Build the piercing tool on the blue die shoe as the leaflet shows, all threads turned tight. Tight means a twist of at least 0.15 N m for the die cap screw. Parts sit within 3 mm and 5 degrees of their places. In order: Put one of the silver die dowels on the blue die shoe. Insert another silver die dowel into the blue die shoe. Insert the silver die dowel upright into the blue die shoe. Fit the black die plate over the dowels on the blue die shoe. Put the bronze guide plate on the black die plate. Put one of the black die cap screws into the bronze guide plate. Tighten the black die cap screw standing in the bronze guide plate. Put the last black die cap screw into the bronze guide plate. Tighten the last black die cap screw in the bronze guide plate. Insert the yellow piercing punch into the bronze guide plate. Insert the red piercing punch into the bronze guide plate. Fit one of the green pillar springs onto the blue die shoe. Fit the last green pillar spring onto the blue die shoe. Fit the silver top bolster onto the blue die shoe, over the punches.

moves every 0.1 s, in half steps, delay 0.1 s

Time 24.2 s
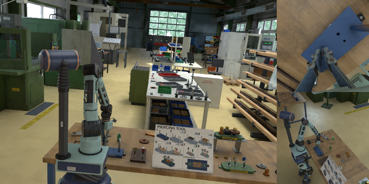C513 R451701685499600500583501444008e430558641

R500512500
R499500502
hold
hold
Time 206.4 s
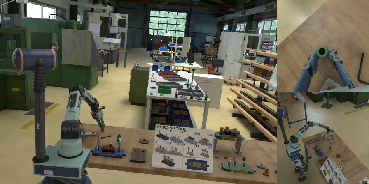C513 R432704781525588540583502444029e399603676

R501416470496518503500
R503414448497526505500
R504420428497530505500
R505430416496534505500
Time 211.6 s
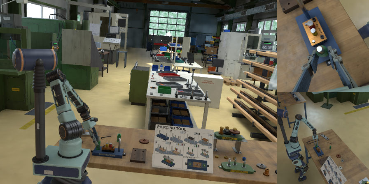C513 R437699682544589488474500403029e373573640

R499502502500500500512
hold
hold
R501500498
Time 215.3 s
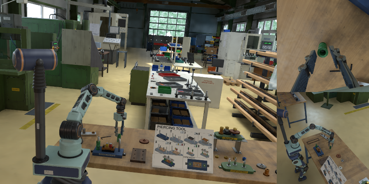C513 R474702737499600499425499434043e422600675

hold
hold
R500500500500500500477
hold
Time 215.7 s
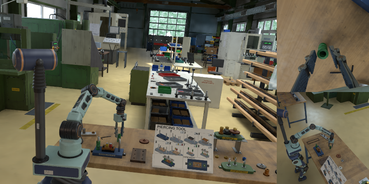C513 R474704737499600499425499434043e422601675

hold
hold
hold
hold
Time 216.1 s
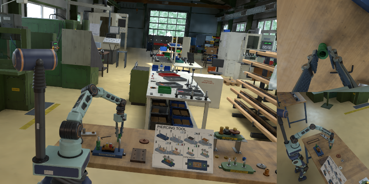C513 R474704737499600499425499434029e422601675

hold
hold
R501472498
R501444494
R501420480
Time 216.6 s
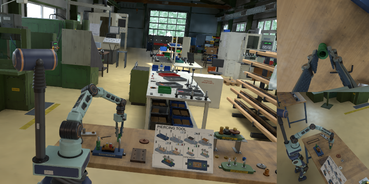C513 R474702737499600499425499434029e422600674

R501410465
R504412446
R505422434
R506434423e480438450
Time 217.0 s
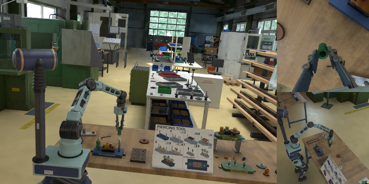C513 R475683729500600500425500434029e419587667

R505442416499502502500
R504452409
R507460403
R506468401
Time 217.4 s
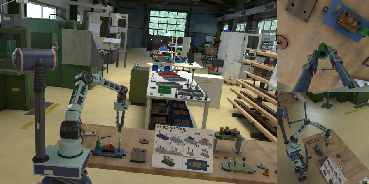C513 R476671711499600501424500435029e415573654

R506478401
R508490402
R508502406
R505516431497500501500
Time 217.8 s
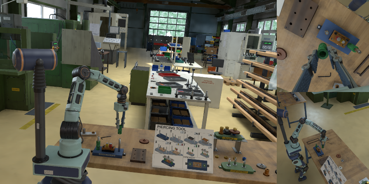C513 R478666689499600501424500435029e414563639

R503526457
R502520481
hold
hold
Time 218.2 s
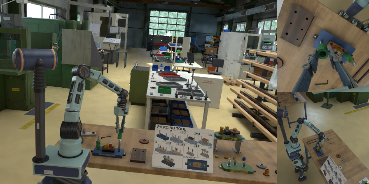C513 R479670679499600500424499435029e415560634

hold
hold
R500498504
R500500509503500499500
R501504507
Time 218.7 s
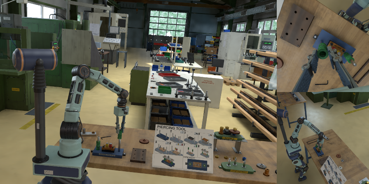C513 R479670679499600499424499435029e415560635

R501508503
R500510500
R500510500
R500510500
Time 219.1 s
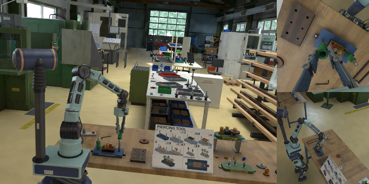C513 R479672680499600500424500435029e415561636

R500510500
hold
hold
hold
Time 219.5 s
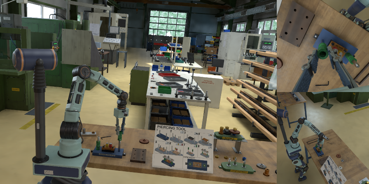C513 R479674680499600500424500435029e416561637

R500508500
R500520500
R500530500
R500538500
R498550499
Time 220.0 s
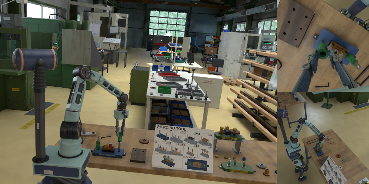C513 R479678680499600500424500435029e416562639

R498560499
R499558502
R499554502
R498544499
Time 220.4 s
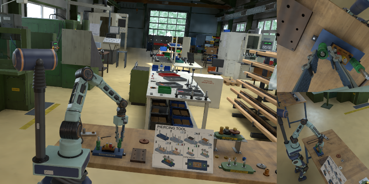C513 R479690680499600500424500435029e419566645

R500530500
R500518500
R500512500
R500506500
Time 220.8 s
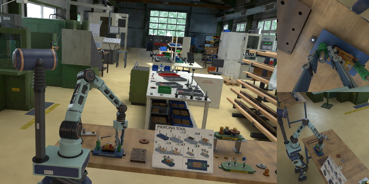C513 R479697680499600501424500435029e421569649

hold
hold
R500500500
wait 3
R500500500500500500512
hold
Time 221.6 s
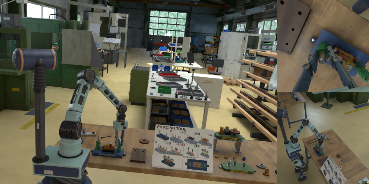C513 R479698680499600501424500435029e421570649

hold
hold
R500490500
R500464500
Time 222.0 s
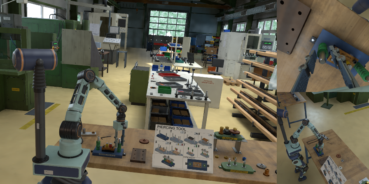C513 R479697680499600500424500435041e421570649

R488446512500496500504
R461446539500488500500
R436460562500480500507
R425474572498476499500
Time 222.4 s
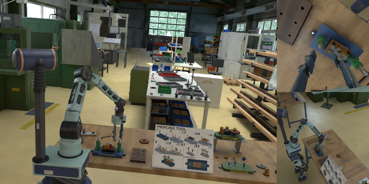C513 R473687685500600501428500430047e417566644

R421484575500474500505
R418492578500470500500
R420494579500468500505
R420496577500468500500
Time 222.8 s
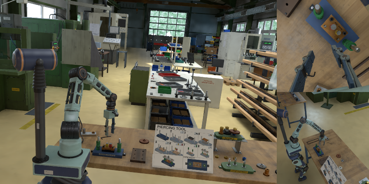C513 R456684702500600500445500417057e408566645

R420500577502466501506
R420502579502464501500
R420502577502466501507
R420504579502466501500
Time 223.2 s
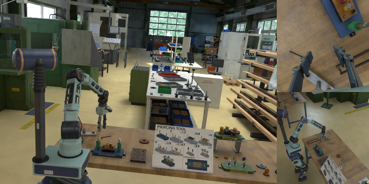C513 R438683718500600500468500405069e403570650

R420506577500466500505
R420510577500466500500
R421512575502468501500
R419514576502470501500
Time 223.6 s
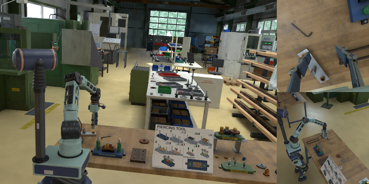C513 R420685735500600500493500400077e397577657

R420518577502472501500
R424526574502474501500
R434532563502478501500
R451538545502484501500
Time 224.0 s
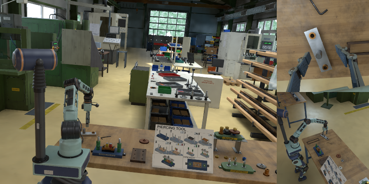C513 R403689751500600500514500401077e393590667

R473534529502490501500
R489516513
hold
R503500499502500501500
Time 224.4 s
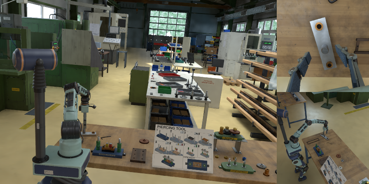C513 R397695756500600500520500402077e391599672

hold
R499502497
R493506492499500502500
R490516488498502504491
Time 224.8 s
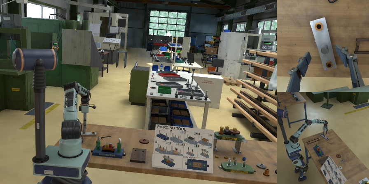C513 R397695755500600501520501402077e391598672

R495534493
R498546499
R500552500
R500550500
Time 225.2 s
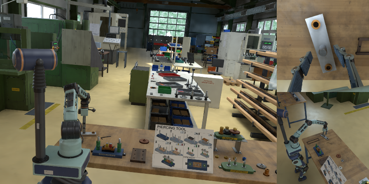C513 R396703754498600500519500402068e391600673

R500550500
R500544500
R500526500
R500508500
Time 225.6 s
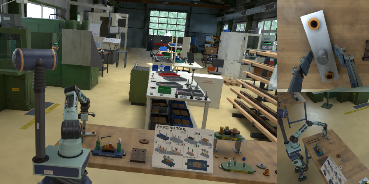C513 R396713754498600500519500402068e391605675

hold
hold
R500500500500500500477
hold
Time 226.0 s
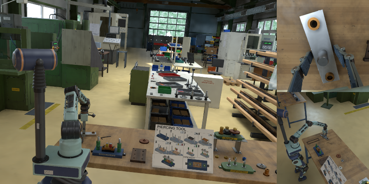C513 R396713754498600500519501402068e391605675

hold
hold
hold
hold
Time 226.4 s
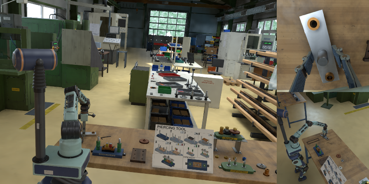C513 R396713754498600500519500402055e391605675

hold
hold
R503474499
R506446492
R519416480503504499500
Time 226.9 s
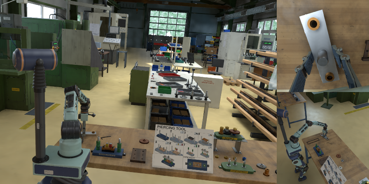C513 R396711754498600500519500402055e391604675

R531404464503506499500
R544410450500506500500e507424453
R549424439497508501500
R555438433498508499500
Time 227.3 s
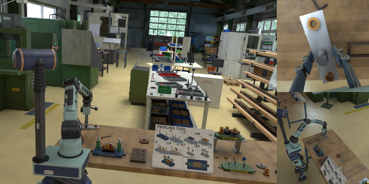C513 R404693745499600501515501401055e392590667

R559444429500508500500
R563452426500508500500
R565458425498508499500
R564464424498508499500
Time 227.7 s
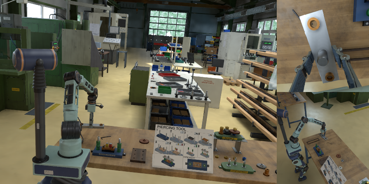C513 R417683730499600502509502400055e397575655

R564466422498510499500
R564470422498508499500
R567474421498508499500
R565478421500508500500
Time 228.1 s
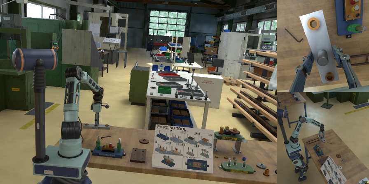C513 R431677713499600501503501400055e402565643

R567482421500508500500
R566486419498508499500
R565490421498508499500
R564498422500506500500
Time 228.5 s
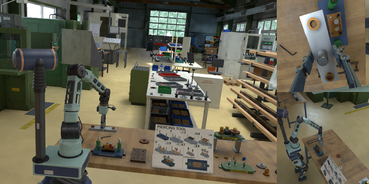C513 R446675696499600501497501400055e408559632

R560504427500506500500
R547514445498504499500
R528518465498502499500
R512512484498502499500
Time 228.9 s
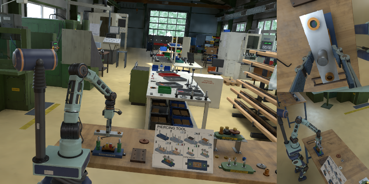C513 R458678682499600502493502400055e413557626

R504500495
hold
hold
R498496499
R498498499
